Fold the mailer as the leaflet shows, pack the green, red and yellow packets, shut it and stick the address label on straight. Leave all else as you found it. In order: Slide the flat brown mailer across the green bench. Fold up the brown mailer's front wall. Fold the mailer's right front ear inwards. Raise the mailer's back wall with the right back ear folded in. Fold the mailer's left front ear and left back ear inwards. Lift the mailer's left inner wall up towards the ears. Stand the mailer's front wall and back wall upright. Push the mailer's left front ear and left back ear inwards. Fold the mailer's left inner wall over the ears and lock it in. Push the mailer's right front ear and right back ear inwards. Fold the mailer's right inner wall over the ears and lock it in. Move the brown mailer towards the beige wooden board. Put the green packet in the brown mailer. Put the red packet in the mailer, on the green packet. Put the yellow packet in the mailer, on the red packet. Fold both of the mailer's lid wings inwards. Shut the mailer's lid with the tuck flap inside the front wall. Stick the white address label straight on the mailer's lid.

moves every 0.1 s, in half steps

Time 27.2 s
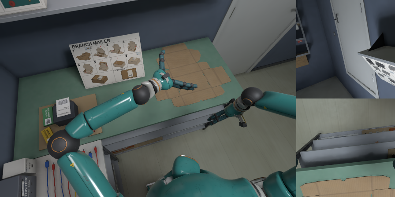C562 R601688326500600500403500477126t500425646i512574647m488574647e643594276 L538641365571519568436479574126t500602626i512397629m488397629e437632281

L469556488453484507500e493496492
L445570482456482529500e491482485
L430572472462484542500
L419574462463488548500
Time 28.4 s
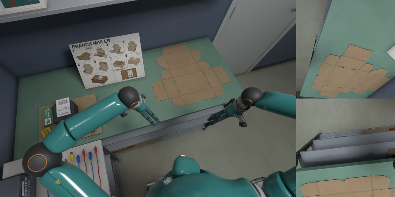C562 R601688326500600500403500477126t500425646i512574647m488574647e643594276 L496673332515595527437488577126t500602626i512397629m488397629e431619267

L458504441474508518500e496488486
L464500447475506517500e498488489
L470494455479506515500e498488489
L476498461481506511500e498494492
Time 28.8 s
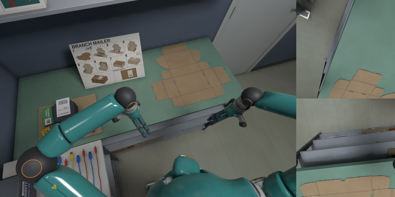C562 R601688326500600500403501477126t500425646i512574647m488574647e643594276 L487673320504600509442495581126t500602626i512397629m488397629e430616264

L481496469485506507500e498494492
L487498478489504504500
L492500486493502504500
L496496493
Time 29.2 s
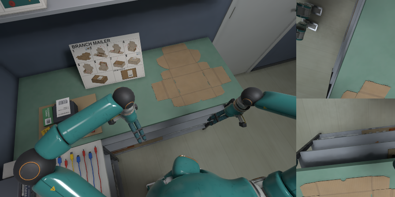C562 R601688326500600500403501477126t500425646i512574647m488574647e644594276 L484673314500600500445500583126t500602626i512397629m488397629e429616263

hold
hold
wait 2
Rt500495498i500505498m500505498
Rt500486492i500515493m500515493
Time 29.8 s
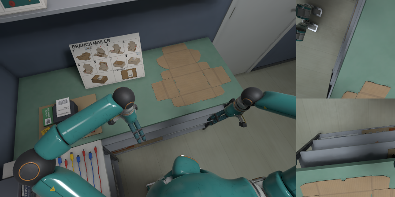C562 R601688326500600500403500477126t500422644i512576646m488576646e644594276 L484673314500600500445500584126t500602626i512397629m488397629e429616263

Rt500478485i500523486m500523486
Rt500479483i500523484m500523484
Rt500486487
hold
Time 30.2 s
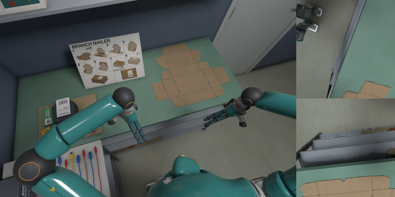C562 R601688326500600500403501477126t500400627i512601630m488601630e644594276 L484673314500600500445500584126t500602626i512397629m488397629e429616263

hold
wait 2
R498500501
R493498500500500504500
R487496498499500510500e506498494
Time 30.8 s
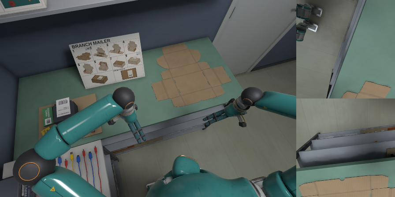C562 R600688326498600500403498477126t500399626i512602629m488602629e644594276 L484673314500600500445500584126t500602626i512397629m488397629e429616263

R481492500500498516500e509500492
R475490501503498521500e516504488 L500500500
R469488500504500526500e522508487
R462480502505500532500e527510483
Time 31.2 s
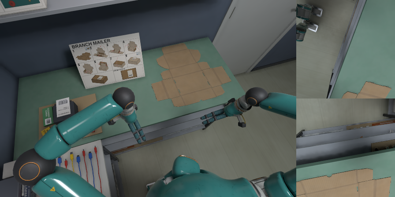C562 R594685326482598502405483476126t500399626i512602629m488602629e647595274 L484673314500600500445500584126t500602626i512397629m488397629e429616263

R456470505507498538500e530510480 L500496500500500500500
R453466507509500541500e531514481
R449460512512502547500e537520480 L500502500
R448448518516504549500e540524481
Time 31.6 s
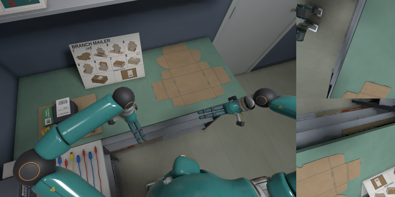C562 R582677328451587509415455474126t500399626i512602629m488602629e654598270 L484673314500600500445500584126t500602626i512397629m488397629e429615263

R451440523518506550500e541528482
R455430527519508551500e541530482
R463426532520512553500e543536486
R471420541523516554500e544540488
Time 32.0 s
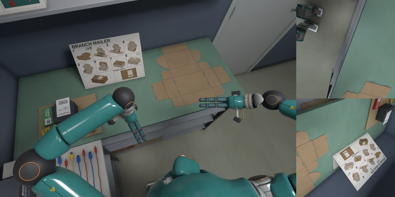C562 R572661335424559525436430470126t500399626i512602629m488602629e662604266 L484673314500600500445500584126t500602626i512397629m488397629e429615263

R482418544524520551500e543546493
R494424548522524548500e541550499
R504426553520526544500e538554505
R513438557517530536500e535556512
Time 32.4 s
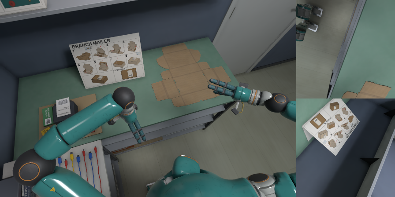C562 R571644346415526546457416468126t500399626i512602629m488602629e671614266 L484673314500600500445500584126t500602626i512397629m488397629e429615263

R522454559515534528500e532560518
R524468560511536519500e527562526
R524488560507532508500e520562537
R520506556504528495500e512558544
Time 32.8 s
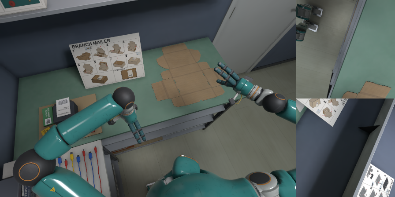C562 R577638360427513567459413472126t500399626i512602629m488602629e676626271 L484673314500600500445500584126t500602626i512397629m488397629e429615263

R513518548502524485500e506552548
R505532539500516472500e496542551
R497538530497508464500
R489552521494502459500
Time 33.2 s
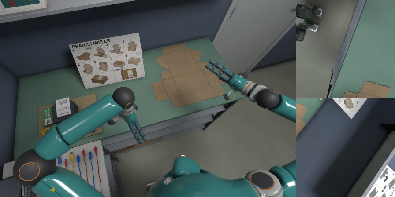C562 R577646368438528573439424477126t500399626i512602629m488602629e676636281 L484673314500600500445500584126t500602626i512397629m488397629e430615263

R484554512493494453500
R478556502491486450500
R473556490491478447500e469512556
R471556480490470445500e465504554
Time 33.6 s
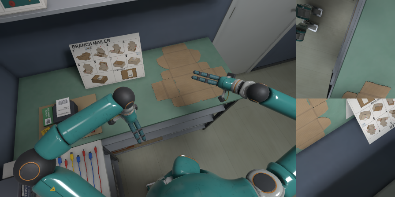C562 R572659367445554564418450472126t500399626i512602629m488602629e670641294 L484673314500600500445500584126t500602626i512397629m488397629e430615263

R472552473488464444500e462498553
R474546464489458446500e458496551
R476542461490454448500e456494547
R478534455489452451500e454490544
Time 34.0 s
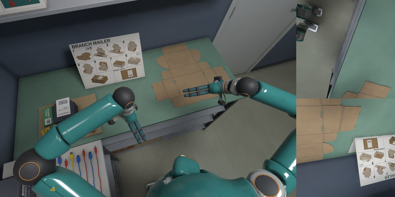C562 R567669359455579543417481448126t500399626i512602629m488602629e662640304 L484672314500600500445500584126t500602626i512397629m488397629e429615263

R483528452488450453500e455488541
R487522452488448456500e455488539
R490516452489448458500e455484534
R494506455489450462500e456480529
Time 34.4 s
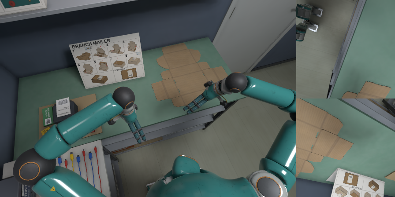C562 R565674348471593522439500420126t500399626i512602629m488602629e652637312 L484672314500600500445500584126t500602626i512397629m488397629e429615263

R499504456489452467500e461482524
R501502460489456469500e464484522
R502496464489460474500e465482516
R503496470488464477500e469484514
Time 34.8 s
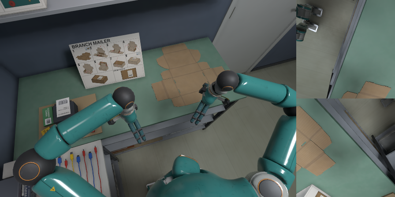C562 R565674339488599507468503405126t500399626i512602629m488602629e644633317 L484672314500600500445500584126t500602626i512397629m488397629e429615263

R503494475490470480500e474486511
R504496479492476484500e478492511
R502492485494480487500e483488506
R502498487495484491500
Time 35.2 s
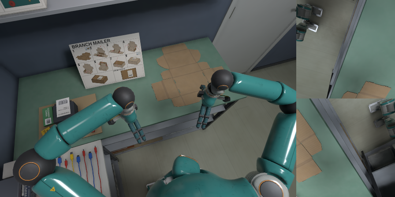C562 R566673335498600501486501401126t500399626i512602629m488602629e639631319 L484673314500600500445500584126t500602626i512397629m488397629e430615263

R502498492497490495500
hold
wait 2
B500499500
B502496501
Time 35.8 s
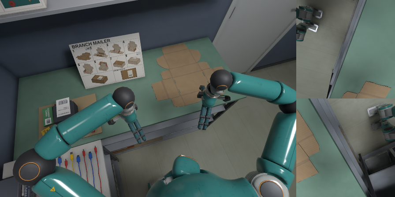C562 R567673334500600500489500401126t500399626i512602629m488602629e639630319 L484673314500600500445500584126t500602626i512397629m488397629e430615263

B503492501
B505488501
B507485502
B508481503
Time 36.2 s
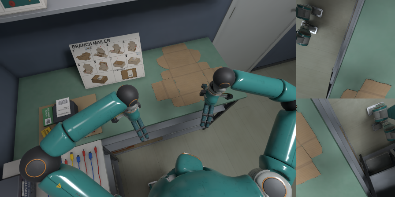C562 R570673337500600500489500401126t500399626i512602629m488602629e642630322 L488673317500600500445500583126t500602626i512397629m488397629e434615266

B509478503
B511475503
B512472504
R501500502 B513469505
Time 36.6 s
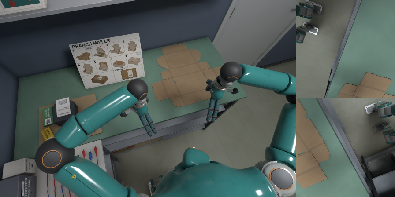C562 R578673344500600500490500400126t500399626i512602629m488602629e650630330 L496673323500600500444500583126t500602626i512397629m488397629e442615271

B514466505
B515465504
B516464505
B516463505
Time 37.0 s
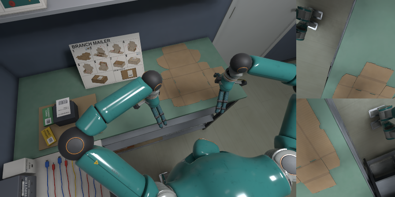C562 R590673354500600500492500400126t500399626i512602629m488602629e662630342 L508673332500600500443500582126t500602626i512397629m488397629e455615279

B517462505
B517461505
B517461506
B516461506
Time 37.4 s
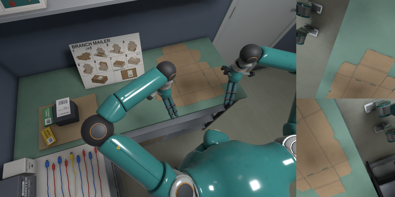C562 R602673366500600500493500400126t500399626i512602629m488602629e675630354 L521673343500600500441500581126t500602626i512397629m488397629e469615289

B516462505
B516464505
B515465505
B514467504
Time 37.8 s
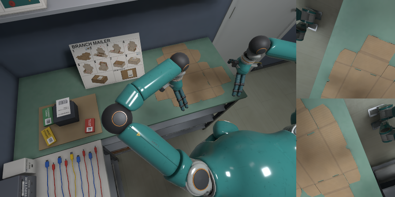C562 R614673377500600500495500400126t500399626i512602629m488602629e687630367 L533673353500600500440500580126t500602626i512397629m488397629e482615298

B513469504
B512472504
B511475504
B509478503
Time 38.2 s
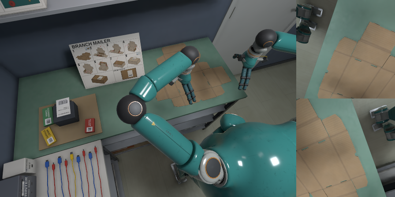C562 R623673386500600500496500400126t500399626i512602629m488602629e696630376 L542673360500600500439500579126t500602626i512397629m488397629e492615305

B508481502
B507485502
B505488502
B503492501
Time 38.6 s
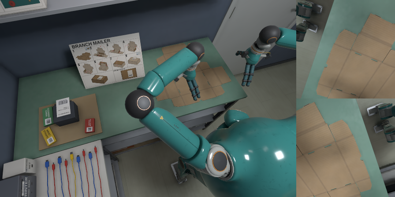C562 R628673391500600500497500400126t500399626i512602629m488602629e701630382 L548673365500600500439500579126t500602626i512397629m488397629e497615310

hold
hold
hold
hold
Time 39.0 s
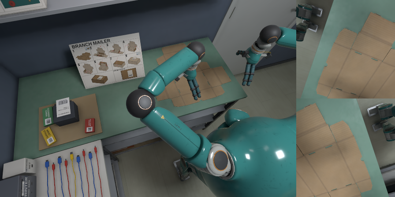C562 R629673391500600500497500400126t500399626i512602629m488602629e702630382 L548673365500600500439500579126t500602626i512397629m488397629e498615310

hold
R501506506t500501501i500499501m500499501 L500504504t500499501i500501500m500501500
R501530525497494499500t500509508i500490506m500490506 L487530522497506499500t500491508i500511506m500511506
R501556548495488499500t500512510i500487508m500487508 L476558542493514497500t500488511i500513508m500513508
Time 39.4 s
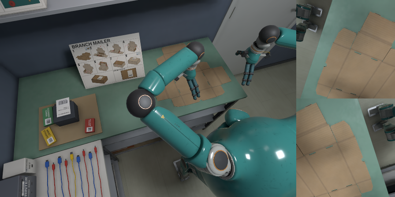C562 R629675394500600499498499400126t500401628i512600631m488600631e701632383 L547675367500600499440500580126t500599628i512401631m488401631e498617311

R502570564492484498500t500512510i500488508m500488508 L470572555492516498500t500488510i500512508m500512508
R503570566492484498500t500511508i500489507m500489507 L472570559493516497500t500488509i500511508m500511508
R502570564493486500500t500511508i500487509m500487509 L473568556493516497500t500487508i500513508m500513508e513538541
R500570563493486500500t500511507i500487508m500487508 L473570556493516497500t500488507i500514508m500514508e516538542
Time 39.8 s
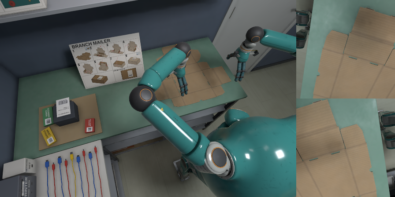C562 R629690408502600493510493401126t500416640i512584641m488584641e698641386 L541690379502600493450508586126t500584640i512416641m488416641e499626321

R499570564493484500500t500510506i500487506m500487506 L472570559495514499500t500489505i500514505m500514505e520542544
R497574565493484500500t500510503i500486503m500486503 L473574560493514497500t500492503i500512503m500512503e523550547
R496574568496486500500t500508501i500489501m500489501 L473574560495516496500t500494501i500511501m500511501e528552546
R495578566494486501500t500506500i500487500m500487500 L475578559495516496500t500496500i500513500m500513500e533556548
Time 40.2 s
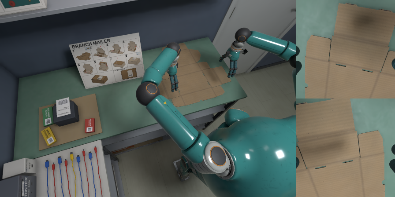C562 R629706422504599488521487403122t500428645i512567647m488567647e691650390 L535706392504599487461514591122t500572645i512433647m488433647e505636331

R494584564493486500500t500503500i500488500m500488500 L478582560495516496500t500496500i500512500m500512500
R495580561493486500500t500506500i500488500m500488500 L480578559496514498500t500490500i500512500m500512500
R495550543t500510500i500488500m500488500 L485550542497508499500t500489500i500512500m500512500
R496516524t500511500i500488500m500488500 L493516523t500490500i500512500m500512500
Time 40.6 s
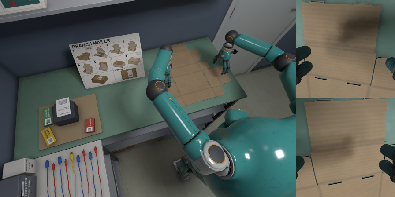C562 R628722434505598482529481406099t500436646i512552647m488552647e678659392 L531721403505598482470519594097t500562646i512448647m488448647e514649341

R494500513t500510500i500488500m500488500 L497500514503500501500t500491500i500512500m500512500
R495502510t500509500i500488500m500488500 L496502512t500491500i500512500m500512500
R495504515t500509500i500488500m500488500 L495504515t500491500i500512500m500512500
R495504515t500510500i500489500m500489500 L496502516t500490500i500510500m500510500
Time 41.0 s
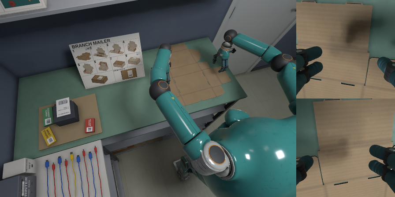C562 R627722437505598483529482406072t500448646i512538647m488538647e675659392 L530722406505598483470518594071t500551646i512463647m488463647e517651343

R497502514t500510500i500495500m500495500 L497502514t500490500i500505500m500505500
R496502512t500510500i500496500m500496500 L497502511t500490500i500504500m500504500
R494502513t500511500 L496502512t500489500i500502500m500502500
R497502514t500504500i500499500m500499500 L497502514t500498500i500503500m500503500
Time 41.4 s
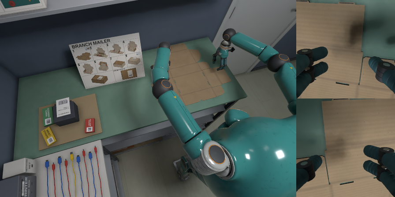C562 R626722440505598483529483406054t500461646i512531647m488531647e670660392 L529722409505598483470518594053t500539646i512469647m488469647e520652345

R498502508t500508499i500492499m500492499 L498502508t500487498i500511498m500511498
Rt500503500i500499500m500499500 L499500503t500497500i500501500m500501500
Ri500499500m500499500 Lt500486497i500508498m500508498
Rt500502500i500503500m500503500 Lt500501501i500495501m500495501
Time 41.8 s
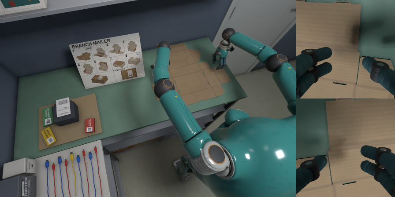C562 R626722441505598484529483406045t500466645i512528646m488528646e669660392 L529722410505598483470517594039t500530645i512474646m488474646e522653346

R501506502i500502500m500502500 L498506501
R501530509500498500500 L496534500
R499556514 L493560500t500502500
R499556510 L495560499
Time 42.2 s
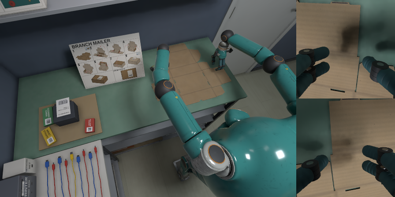C562 R626729442506598483530482406045t500468645i512530646m488530646e665663391 L528729410505598483470518594045t500532646i512470647m488470647e523657346

R499536503 L497538499
R505516492 L502516492e494500494
R508510481 L508508481e478488487
R509510476e539498502 L507506477
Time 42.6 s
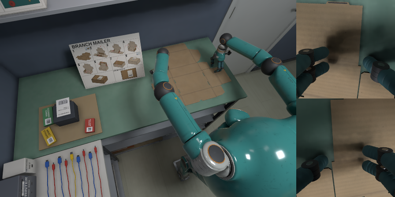C562 R627732442505599485530484406046t500468645i512530646m488530646e667665391 L528734408505599484470517594045t500532645i512470647m488470647e521658345

R509510476t500501501e537496503 L507506477
R508510481 L505506485
Rt500502501 L502506492t500498501
R503510493
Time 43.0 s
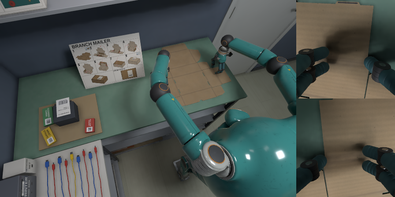C562 R627732439505599486530485406048t500466646i512530646m488530646e672664391 L529734406505599485470516594047t500534645i512470647m488470647e517657343

Rt500504500 Lt500497501
Rt500505500 Lt500496500 B499500500
B490500500
Rt500505500 Lt500496500 B475500500
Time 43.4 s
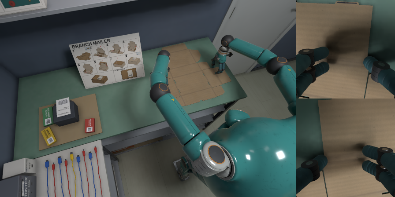C562 R628732438505599486530485406047t500467645i512530646m488530646e673664390 L529734405505599485470516594046t500533646i512470647m488470647e518656342

Lt500496500 B462500500
Rt500505500 Lt500496500 B459500500
Rt500504501 B466500500
Rt500501501 B483500500
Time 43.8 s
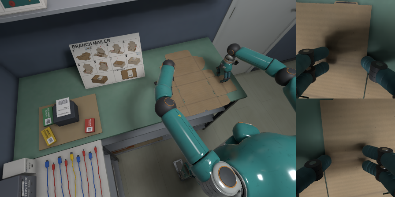C562 R633732420505599485530485406041t500472645i512530646m488530646e678665375 L535734387505599485470516594042t500529645i512470647m488470647e522657327

hold
Rt500499501 Lt500501500
Rt500496501
Rt500492502 Lt500506502
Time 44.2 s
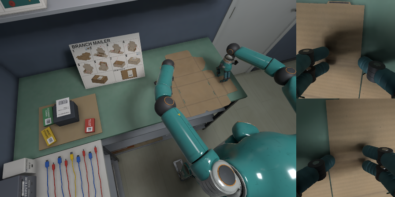C562 R633733422505599484530483406037t500476645i512530646m488530646e678664374 L535734388505599484470517594039t500526644i512470647m488470647e523657326

Rt500489502 Lt500508502
Rt500489502 Lt500508502
Rt500489501
Rt500489501 Lt500508501
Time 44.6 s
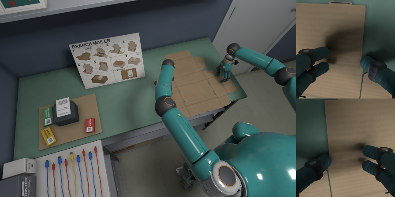C562 R633733421505599484530483406042t500471645i512530646m488530646e678664374 L535734388505599484470517594042t500529645i512470647m488470647e523657326

Rt500489501
R499500503500500500500t500497501i500498500m500498500 L499500503500500500500t500509501i500499500m500499500
R501490506t500501501 L496490505t500510501i500497500m500497500
R503478510t500513497i500491498m500491498 L493478504t500509501
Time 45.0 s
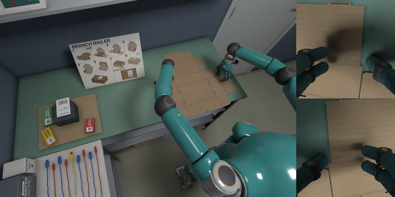C562 R633731422505599484530483406042t500469646i512529646m488529646e678664374 L534732388505599484470517594052t500538646i512468647m488468647e522656326

R496462505499500505500t500526491i500482495m500482495 L517476494505500501500t500502500
R484452493497502514500t500501500i500500501m500500501 L554486477512500504500t500496499
R473454486494502518500i500504502m500504502 L579494464516500507500t500495499
R450474479495504522500 L595492459520500506500e480460482
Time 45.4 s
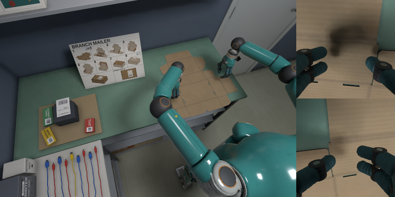C562 R629721421495598482531484406031t500476644i512524646m488524646e680660375 L546729384501600494470506595051t500536646i512467647m488467647e517650322

R426496470494504525500 L604492456522500505500e492460491
R413508464494504525500 L611492452522500505500e504464500
R410510463495502526500 L613494451522498505500e521470511
R413508464495502526500 L613490451523498507500
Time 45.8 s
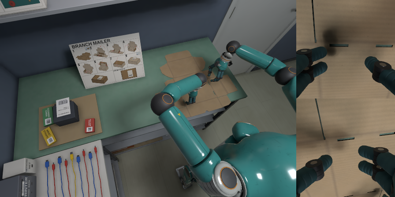C562 R610722413476595479532487406035t500473645i512525646m488525646e679664374 L570727374496599512469488594051t500535645i512467647m488467647e518642322

R417514466495504526500 L613490451523500507500
R428534469495504526500 L612494449523500507500
R446552476496504524500e498544492 L612494449523498507500
R471550487498502515500e500534493 L613492451525498506500
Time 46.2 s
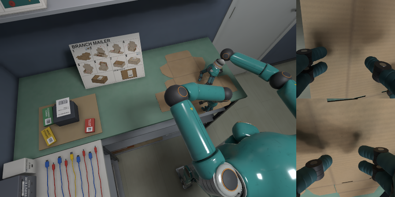C562 R595730407460588476532489406035t500473645i512525646m488525646e676672373 L594725364490595529470469590051t500535645i512467647m488467647e532638329

R491538496e500522496 L605492453522500505500
R500522500e499512498 L566496470514500503500
Re499504498 L522500489
hold
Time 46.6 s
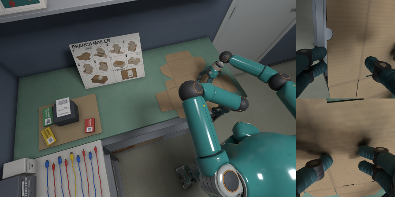C562 R595733407458588477532490406034t500474645i512525646m488525646e676674372 L605723359487592538471460587051t500535645i512467647m488467647e546637334

Rt500499501
hold
hold
R502512499497502499500 L502536499
